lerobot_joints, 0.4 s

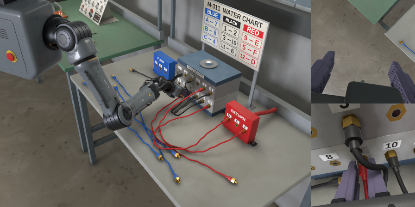R joints -12 33 -1 98 13 -41 -140, 513 -517 848, 72 -43 -54, -51 -86 0, 18. L joints 143 -3 132 71 78 61 -144, 532 398 1314, 0 0 -100, 0 -100 0, 94. Torso joints 463. Base. Camera -763 -976 1771, 72 36 -59, 44 -90 -1
{"right_j1.pos": -12.2, "right_j2.pos": 32.6, "right_j3.pos": -0.6, "right_j4.pos": 97.5, "right_j5.pos": 12.8, "right_j6.pos": -40.6, "right_j7.pos": -140.2, "right_grip.pos": 19, "left_j1.pos": 142.8, "left_j2.pos": -2.9, "left_j3.pos": 132.3, "left_j4.pos": 71.3, "left_j5.pos": 77.8, "left_j6.pos": 60.9, "left_j7.pos": -144.1, "left_grip.pos": 100, "t1.pos": 463.1, "forward.pos": 0.0, "left.pos": 0.0, "turn_left.pos": 0.0}

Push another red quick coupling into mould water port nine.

{"right_j1.pos": -11.2, "right_j2.pos": 33.0, "right_j3.pos": -0.1, "right_j4.pos": 96.7, "right_j5.pos": 12.1, "right_j6.pos": -40.4, "right_j7.pos": -139.8, "right_grip.pos": 0, "left_j1.pos": 142.7, "left_j2.pos": -2.6, "left_j3.pos": 133.1, "left_j4.pos": 70.6, "left_j5.pos": 77.8, "left_j6.pos": 61.2, "left_j7.pos": -143.4, "left_grip.pos": 100, "t1.pos": 463.1, "forward.pos": 0.0, "left.pos": 0.0, "turn_left.pos": 0.0}
